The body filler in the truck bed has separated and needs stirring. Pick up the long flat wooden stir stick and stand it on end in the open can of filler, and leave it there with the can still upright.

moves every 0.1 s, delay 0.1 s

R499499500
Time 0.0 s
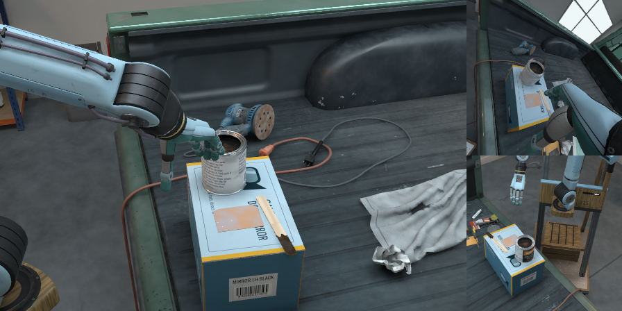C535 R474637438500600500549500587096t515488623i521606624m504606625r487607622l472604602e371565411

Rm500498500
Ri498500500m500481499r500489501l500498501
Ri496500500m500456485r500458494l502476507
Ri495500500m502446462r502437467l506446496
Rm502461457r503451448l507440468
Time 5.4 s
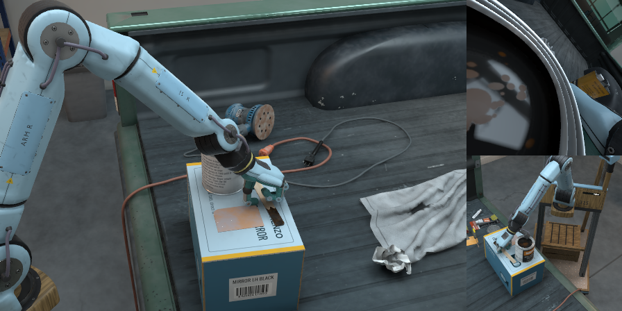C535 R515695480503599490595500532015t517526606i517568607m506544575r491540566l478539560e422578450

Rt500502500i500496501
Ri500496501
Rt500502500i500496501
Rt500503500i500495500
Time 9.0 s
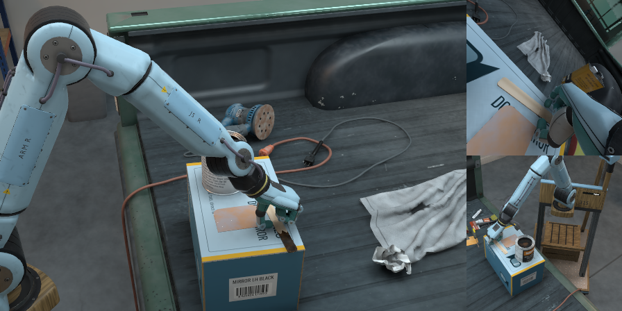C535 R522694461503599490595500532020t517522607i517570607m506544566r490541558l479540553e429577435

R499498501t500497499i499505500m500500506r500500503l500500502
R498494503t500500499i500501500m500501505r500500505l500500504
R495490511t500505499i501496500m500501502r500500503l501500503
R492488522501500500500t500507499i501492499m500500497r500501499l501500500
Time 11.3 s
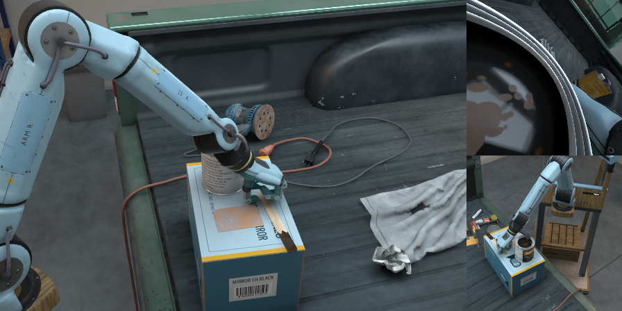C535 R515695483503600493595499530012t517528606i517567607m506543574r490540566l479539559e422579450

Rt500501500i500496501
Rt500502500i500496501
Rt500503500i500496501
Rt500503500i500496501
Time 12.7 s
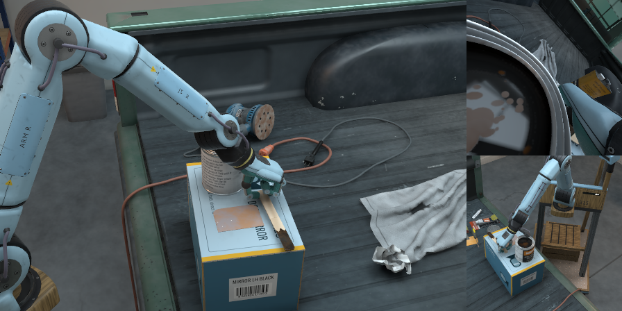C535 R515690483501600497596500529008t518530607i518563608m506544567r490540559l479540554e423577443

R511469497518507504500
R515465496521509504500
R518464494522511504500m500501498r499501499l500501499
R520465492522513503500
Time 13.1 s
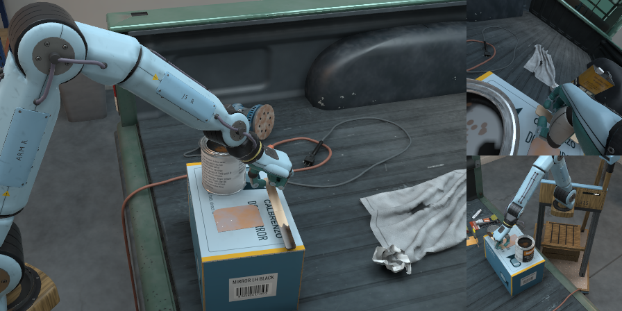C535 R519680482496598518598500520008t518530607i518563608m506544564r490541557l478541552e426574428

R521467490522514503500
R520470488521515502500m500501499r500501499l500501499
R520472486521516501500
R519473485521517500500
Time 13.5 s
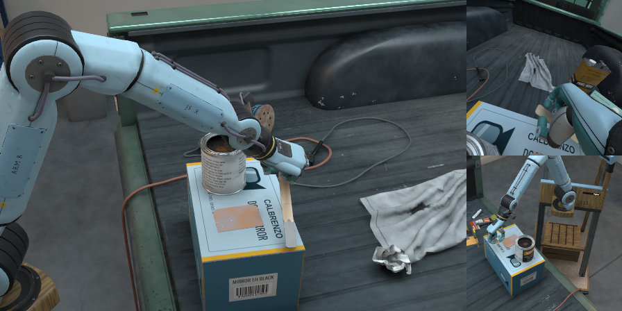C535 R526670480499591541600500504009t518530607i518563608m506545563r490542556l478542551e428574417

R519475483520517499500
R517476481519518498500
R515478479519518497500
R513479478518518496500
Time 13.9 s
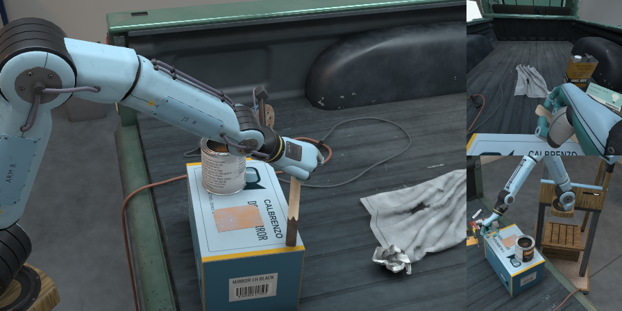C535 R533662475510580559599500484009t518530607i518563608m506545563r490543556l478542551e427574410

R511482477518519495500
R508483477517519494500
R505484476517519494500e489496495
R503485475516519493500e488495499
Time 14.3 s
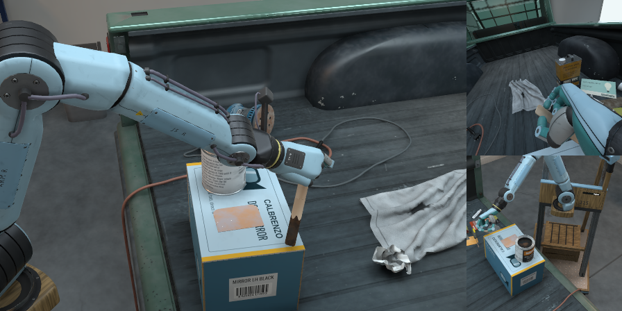C535 R537656468528566570593500463009t518530607i518563608m506545563r490543556l478542551e424573406

R500487476515519492500e488495502
R498488476515520491500
R495490476514520490500
R492490477513520490500
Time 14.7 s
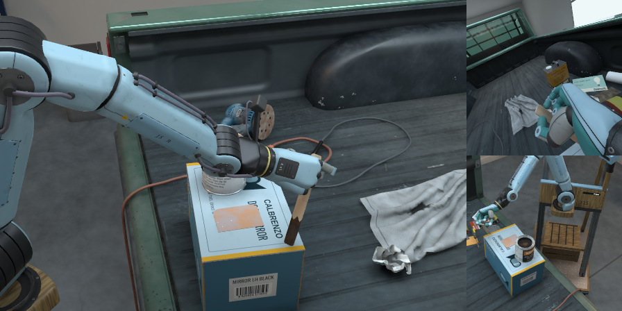C535 R539652461546552572584500446009t518530607i518563608m506545563r490543556l478542551e421572406

R490488479513520489500
R488482483512519489500
R487471492511517489500
R484458503509515490500
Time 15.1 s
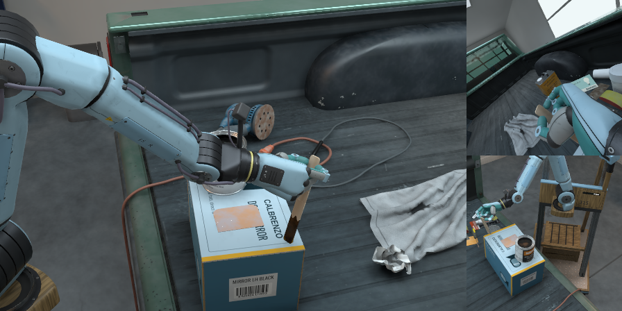C535 R536646454569533565569500427009t518530607i518563608m506545563r490543556l478542551e416570409

R480448516507513491500
R475443526506511492500
R470443535505509493500
R466446540504507494500
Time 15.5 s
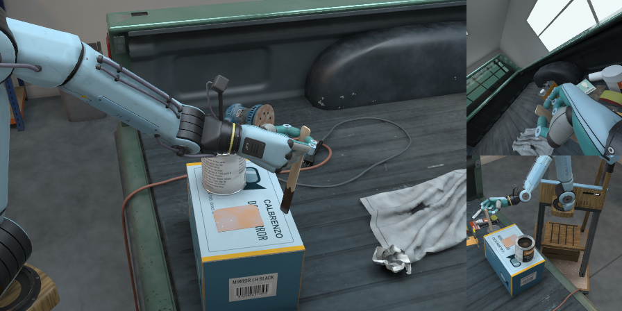C535 R530628461579521557558500419009t518530607i518563608m506545563r490543556l478542551e404566416

R462452544503505496500
R459458547503504496500
R456464550502504497500
R453473552502503497500
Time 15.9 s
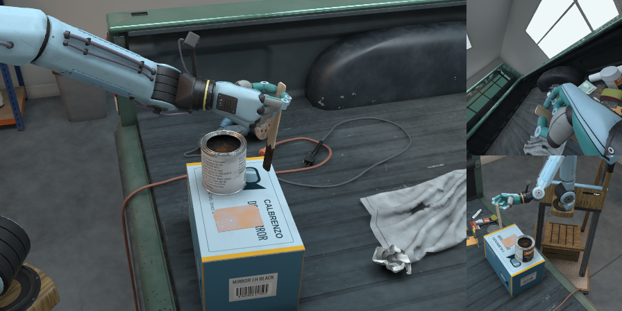C535 R517614476583516553554500416009t518530607i518563608m506545563r490543556l478542551e393565419

R451482554501503498500
R452493553
R456502547501501499500
R464509539
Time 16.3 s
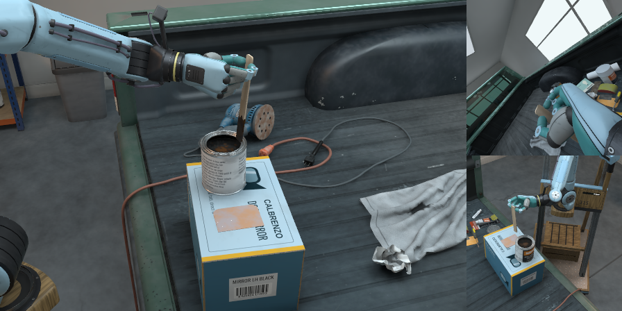C535 R502610493585514551551500414009t518530607i518563608m506545563r490543556l478542551e392565421

R472512529
R481511520e520503504
R489507510
hold
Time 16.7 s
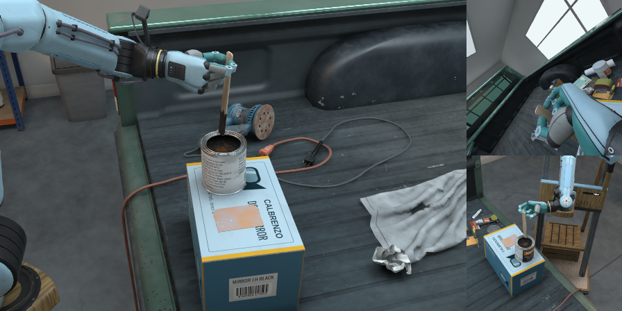C535 R494614501585513551551500414009t518530607i518563608m506545563r490543556l478542551e398566423

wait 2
R499499500
hold
R499500500
R501506500
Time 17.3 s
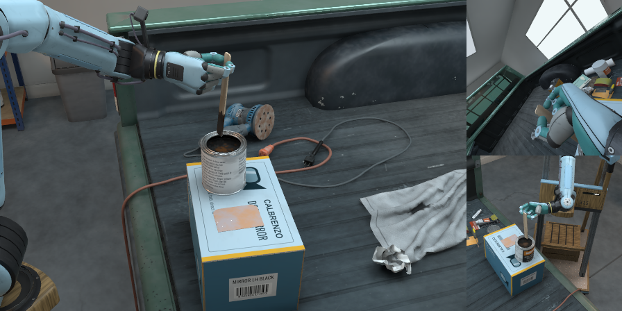C535 R494614501585513551552500414009t518530607i518563608m506545563r490543556l478542551e399566423

R504515501
R505526501
R505535501
R501541500
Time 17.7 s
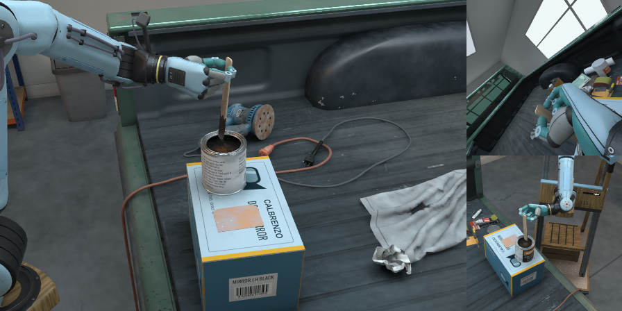C535 R495618501585513551551500414009t518530607i518563608m506545563r490543556l478542551e403567424

R498544499
R495544498
R494544497
R495540497
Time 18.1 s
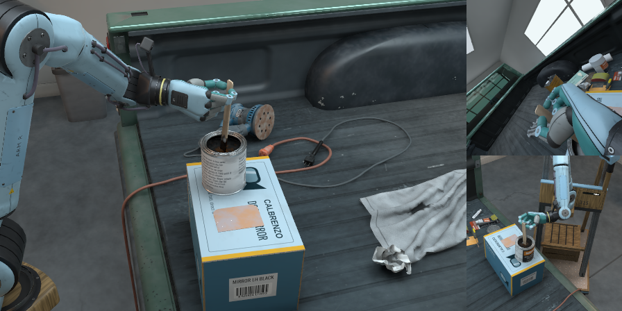C535 R495634501585513551551500414009t518530607i518563608m506545563r490543556l478542551e417571429

R495534498e531514512
R496527498
R497519498
R498511498
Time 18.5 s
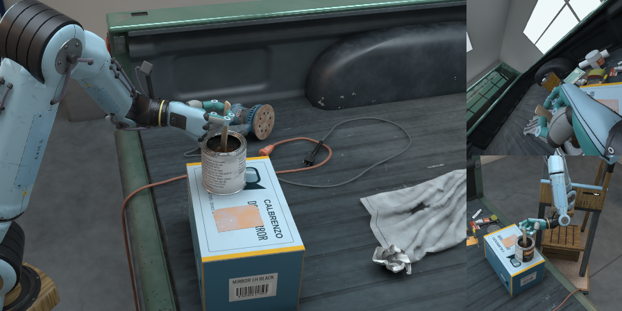C535 R494645501585513551552500414009t518530607i518563608m506545563r490543556l478542551e426575432

hold
R499501499
hold
hold
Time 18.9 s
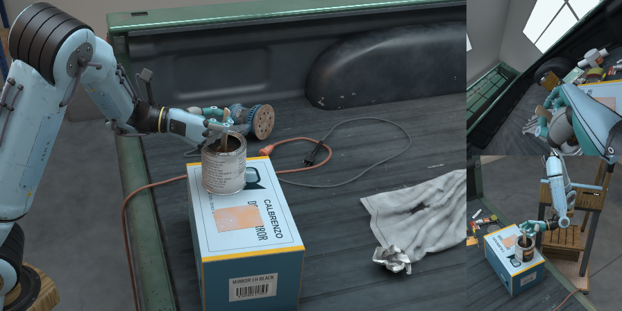C535 R493647500585513551552500414009t518530607i518563608m506545563r490543556l478542551e427576433

hold
hold
Rt499505498
R499498500t500502499i501497499
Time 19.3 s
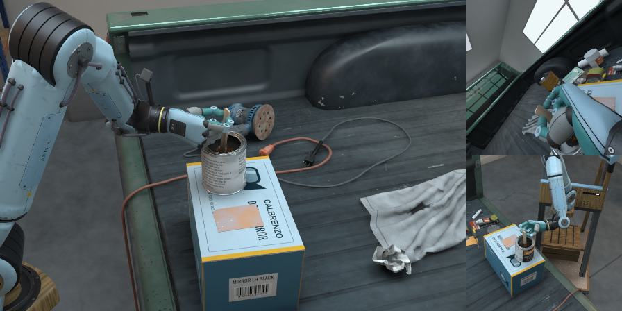C535 R493647500585513551552500414009t518530607i518563608m506545563r490543556l478542551e427576433

Rt500499500i500501500
hold
Rt500499500
Rt500497500i499504500m500499504r500498502l500499501
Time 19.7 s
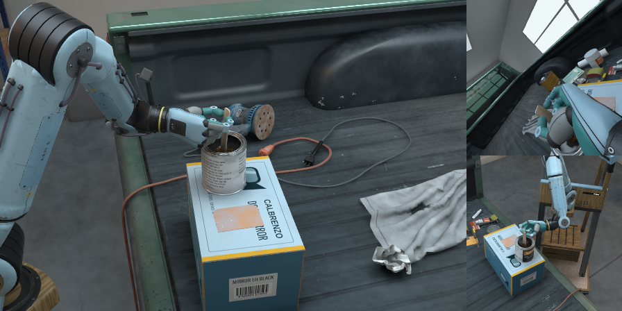C535 R493647500585513551552500414010t517529607i518563608m506545563r490543556l478542551e427576433

Rt500493501i499507500m500499506r500498506l501498505
R498498498t499491501i498509500m500500506r500500505l501497504
R495496497t498490500i499510500m500500506r500500503l501499505
R490493494t499492501i499509501m500499505r500500502l500500503
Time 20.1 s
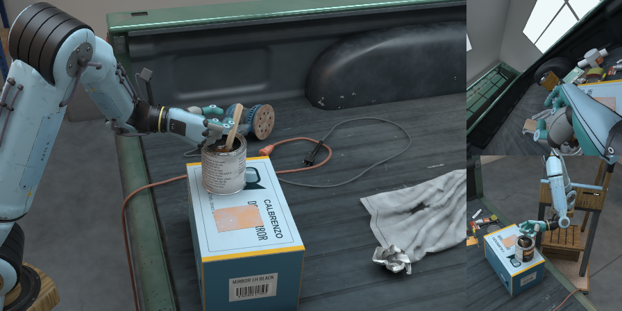C535 R493647500585513551552500414022t517521608i517572608m506545569r490541561l479540555e426575433

R483486490t499495501m500499504r500500502l500500503
R477476486r500500502
R471463483r500500502
R468452482r500500502l501500501
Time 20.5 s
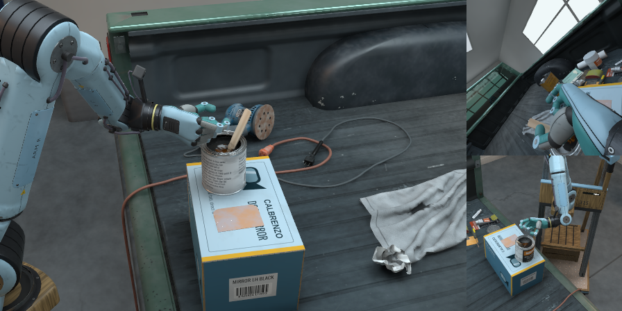C535 R488642497585513551552500414032t516515608i516579609m506544574r490541564l478539559e415570428

R468445481
R470442483r500499501
R476448487r500499501
R482457490
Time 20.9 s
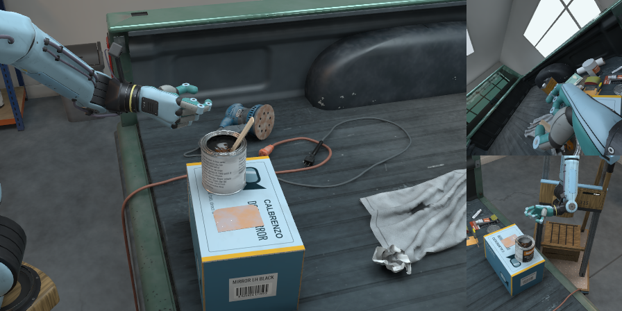C535 R479625491585513551552500414032t515515608i516579609m506544574r490540566l479539559e381565421

R489473494
hold
R498494499
hold
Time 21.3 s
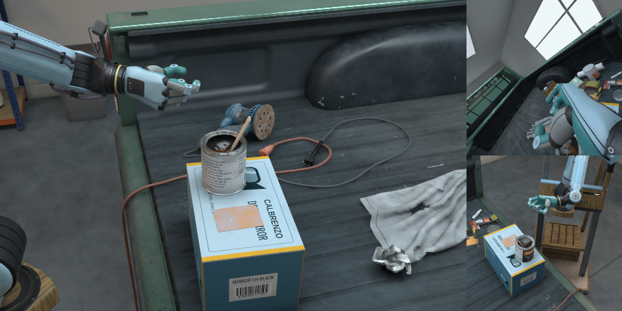C535 R475616489585513551552500414032t515515608i516579609m506544574r490540566l479539559e370565419

hold
R499499499
hold
hold
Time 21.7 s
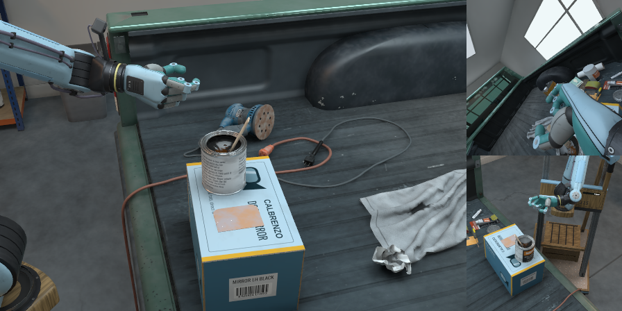C535 R475616489585513551552500414032t515515608i516579609m506544574r490540566l479539559e370565419

hold
hold
hold
hold
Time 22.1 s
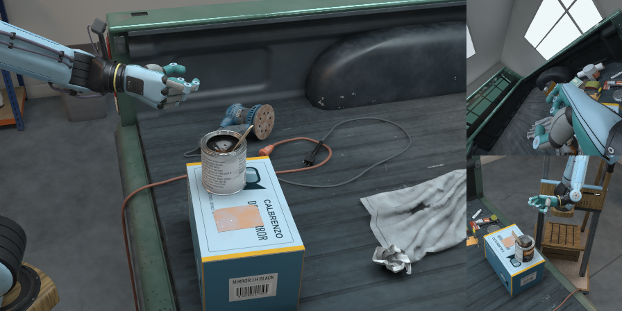C535 R475616489585513551552500414032t515515608i516579609m506544574r490540566l479539559e370565419

hold
hold
hold
hold
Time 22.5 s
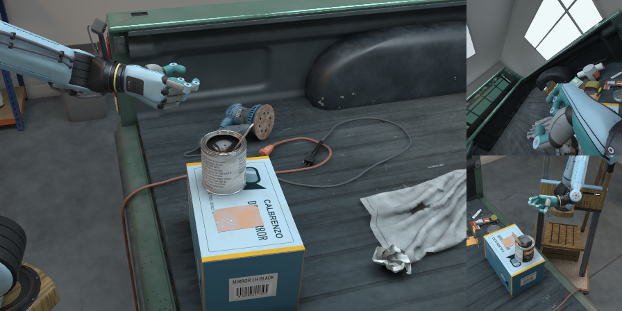C535 R475616489585513551552500414032t515515608i516579609m506544574r490540566l479539559e370565419

hold
hold
hold
hold
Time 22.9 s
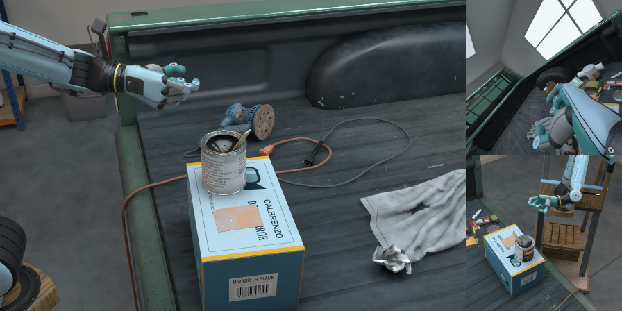C535 R475616489585513551552500414032t515515608i516579609m506544574r490540566l479539559e370565419

hold
hold
hold
hold
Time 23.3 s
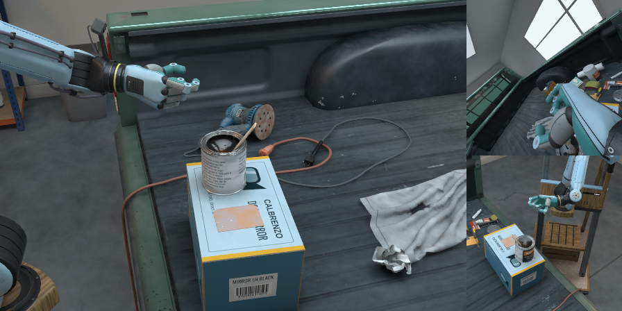C535 R475616489585513551552500414032t515515608i516579609m506544574r490540566l479539559e370565419

hold
hold
hold
hold
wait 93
done
